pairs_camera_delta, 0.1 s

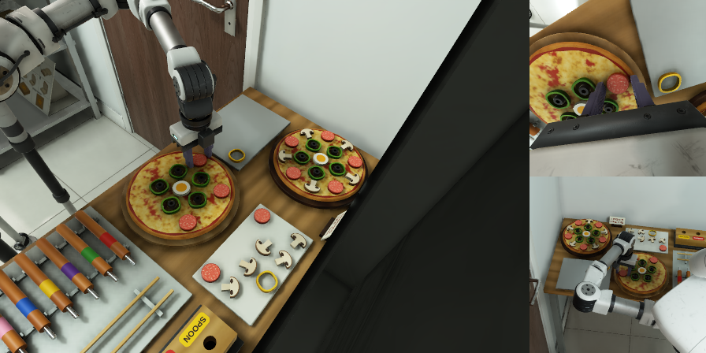R -164 -49 811, -11 60 79, 72 -50 48, 45. Base. Camera 674, 11 -61 -79

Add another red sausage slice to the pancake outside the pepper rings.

position x=+15 y=-1 z=-19 | base forward=+0 left=+0 turn_left=+0.0
